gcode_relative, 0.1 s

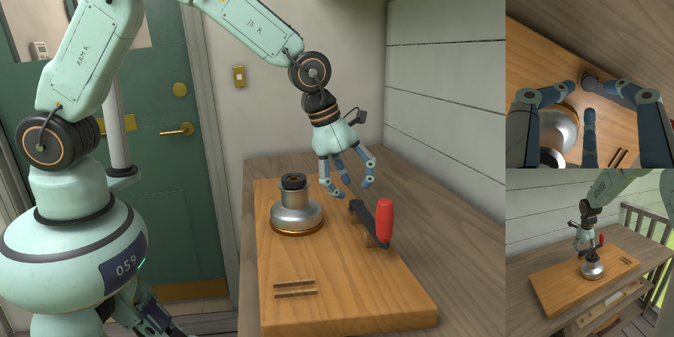R 544 174 129, 29 10 -95, 36 -93 1, 45, tips 0 -31 147, 26 15 147, -27 15 147. Camera 587 -465 414, -36 87 -34, 93 34 -11

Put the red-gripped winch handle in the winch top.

G91 G1 X3.9 Y0.7 Z-3.6 A-1.0 B3.2 C0.0 S45.4
